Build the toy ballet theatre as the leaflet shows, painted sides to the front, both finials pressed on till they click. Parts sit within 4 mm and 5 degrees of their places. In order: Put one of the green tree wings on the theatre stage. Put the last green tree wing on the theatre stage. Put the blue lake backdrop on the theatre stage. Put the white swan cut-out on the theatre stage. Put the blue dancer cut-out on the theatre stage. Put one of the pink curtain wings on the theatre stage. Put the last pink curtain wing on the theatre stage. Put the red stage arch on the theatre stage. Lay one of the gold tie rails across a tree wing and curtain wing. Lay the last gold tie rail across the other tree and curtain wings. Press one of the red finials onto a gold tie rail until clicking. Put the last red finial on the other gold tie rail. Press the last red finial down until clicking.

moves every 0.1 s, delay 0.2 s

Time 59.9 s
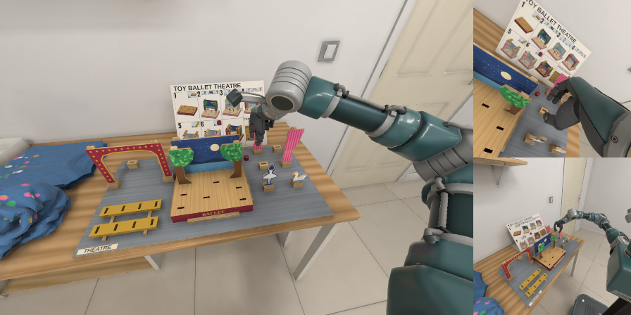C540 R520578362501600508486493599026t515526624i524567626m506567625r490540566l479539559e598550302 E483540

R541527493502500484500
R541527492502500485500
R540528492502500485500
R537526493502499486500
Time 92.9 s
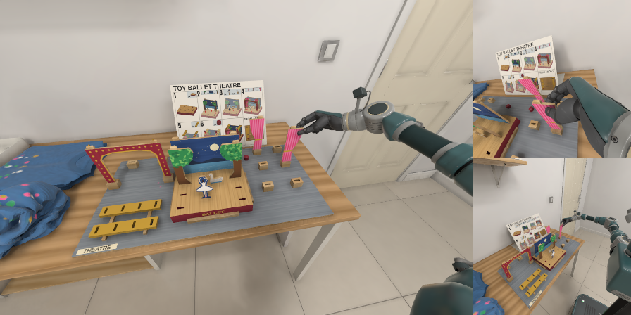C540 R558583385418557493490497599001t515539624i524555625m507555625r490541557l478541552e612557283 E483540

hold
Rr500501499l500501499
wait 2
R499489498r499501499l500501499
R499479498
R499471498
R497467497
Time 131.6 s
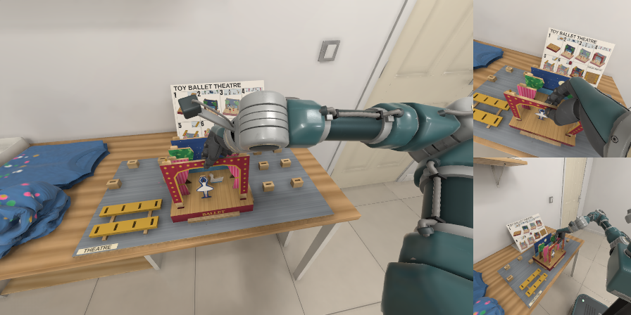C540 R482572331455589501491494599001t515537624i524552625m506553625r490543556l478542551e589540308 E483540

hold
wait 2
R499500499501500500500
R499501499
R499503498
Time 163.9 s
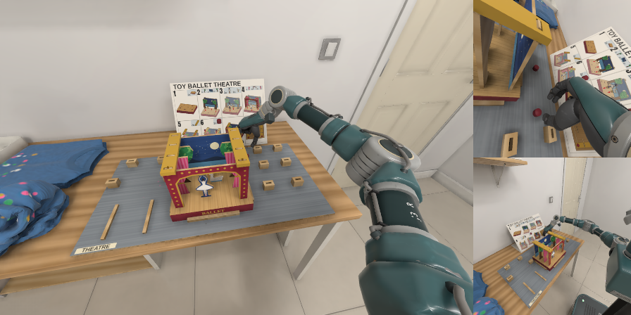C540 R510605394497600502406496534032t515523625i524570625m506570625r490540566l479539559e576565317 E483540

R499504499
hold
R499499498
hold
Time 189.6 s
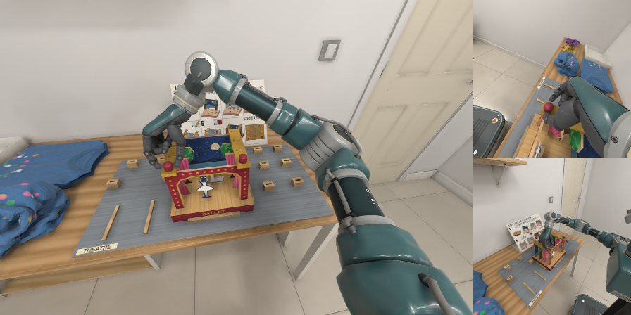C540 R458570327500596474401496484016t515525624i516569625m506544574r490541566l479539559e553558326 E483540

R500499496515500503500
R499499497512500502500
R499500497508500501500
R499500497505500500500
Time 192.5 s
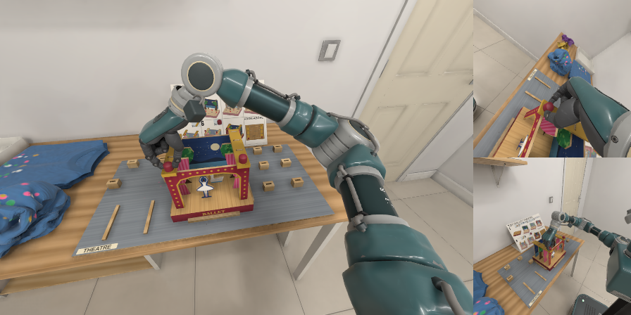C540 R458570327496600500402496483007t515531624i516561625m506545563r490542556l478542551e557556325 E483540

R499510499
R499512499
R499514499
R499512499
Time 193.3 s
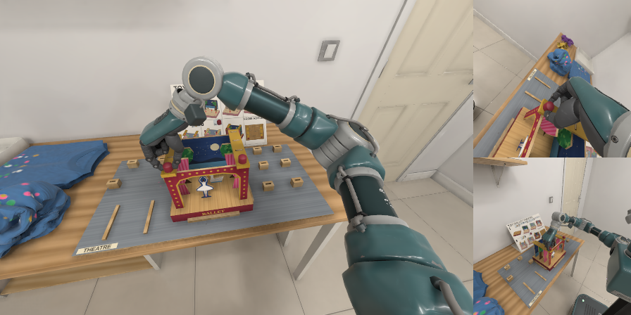C540 R458571327495600500402495483007t515531624i517561625m506545563r490543556l478542551e557557325 E483540

R500503498
hold
hold
R499500499
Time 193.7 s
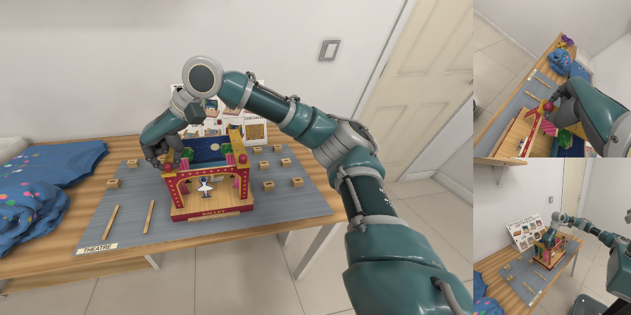C540 R458571327495600500402496483007t515531624i517561625m506545563r490543556l478542551e557557325 E483540

hold
hold
R500500498
hold
Rt501514496i501486495
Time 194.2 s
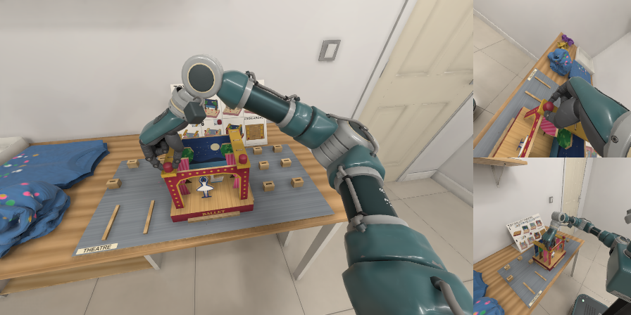C540 R458570327496600500402496483007t515531624i517561625m506545563r490543556l478542551e557556325 E483540

Rt500499500i500499500
Ri500501500
Rt501499500i501501500
Rt500499500i500501500
Rt500498500i500502500
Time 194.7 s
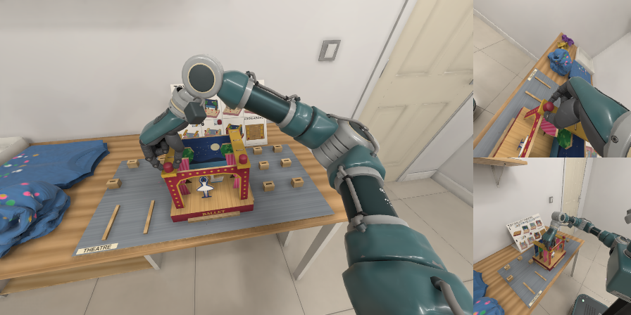C540 R459571326496600500402496483011t515528624i517563626m506545563r490543556l478542551e557556325 E483540

Rt500495500i499506500m500499504r500500503l501498502
Rt500496500m500500506r500499504l500499503
Rm500500506r500498507l501498505
Rm500500506l500499504
R499496499m500499505r499501503l500500502
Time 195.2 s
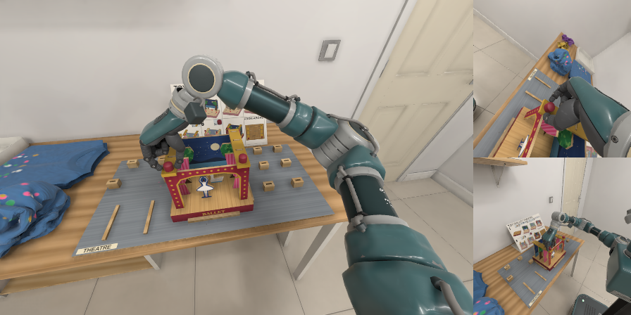C540 R459571326496600500402496483017t515524624i516569626m506544568r490542559l478541554e557556325 E483540

R499491499r500500502l500500502
R500486495m500500502r500500502
R501483487r500499502l500500502
R503482475l501500501
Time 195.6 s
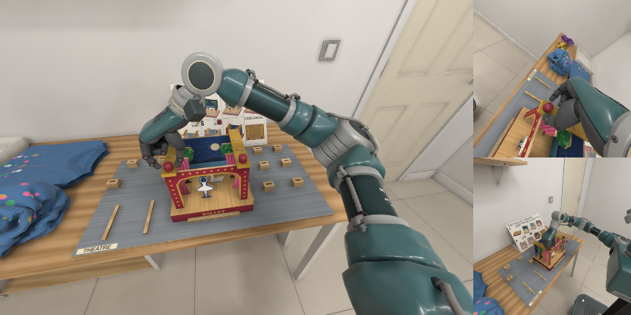C540 R459568326496600500402496483017t515524624i516570626m506543573r490541564l478540557e557555325 E483540

R505483464l501500501
R506484457t500495500i499505499
R507486454t500493500i499507499e505486497
R506488457i499506500e504486497
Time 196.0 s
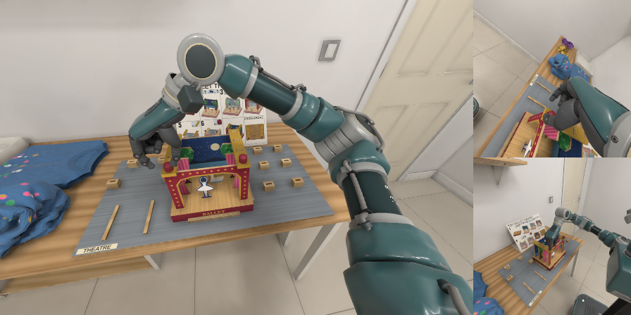C540 R461560313496600500402496483019t515523624i516571625m506543574r490540566l479539559e558550324 E483540

R505492463e502490498
R504495471e501494499
R502499481e501496499
R501501489
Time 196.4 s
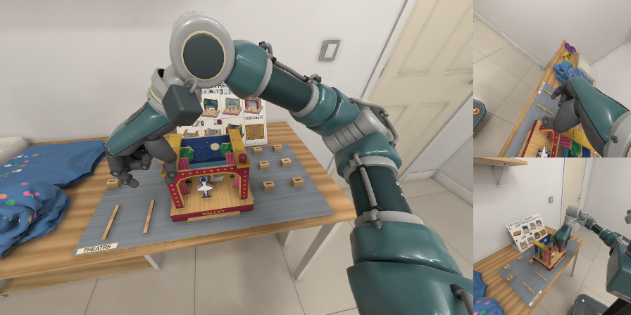C540 R463556298496600500402496483028t515517624i515577625m506543574r490540566l479540559e559545323 E483540

hold
hold
hold
hold
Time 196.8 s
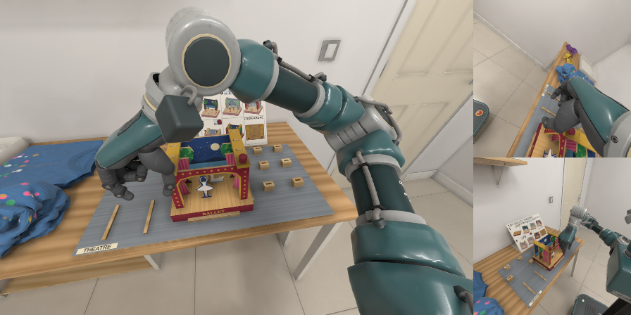C540 R464557295496600500402496483028t515517624i515577625m506543574r490540566l479540559e559544323 E483540

hold
hold
hold
hold
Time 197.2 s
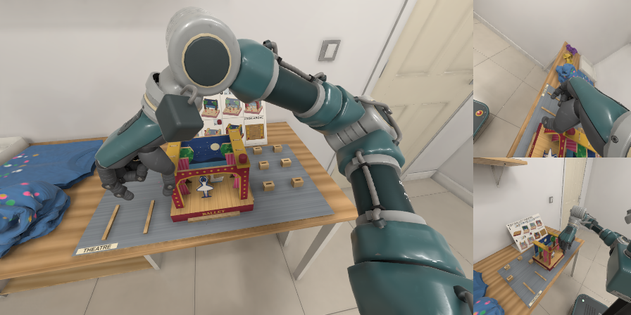C540 R464557295496600500402496483028t515517624i515577625m506543574r490540566l479540559e559544323 E483540

hold
hold
hold
hold
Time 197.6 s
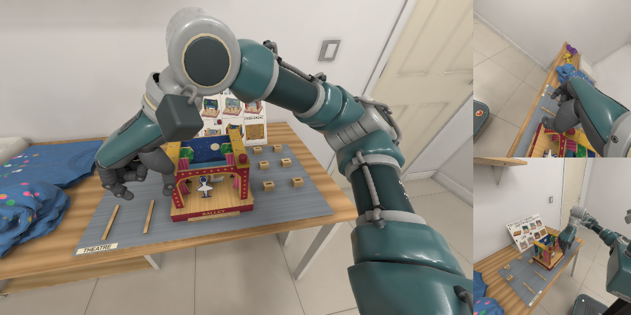C540 R464557295496600500402496483028t515517624i515577625m506543574r490540566l479540559e559544323 E483540

done
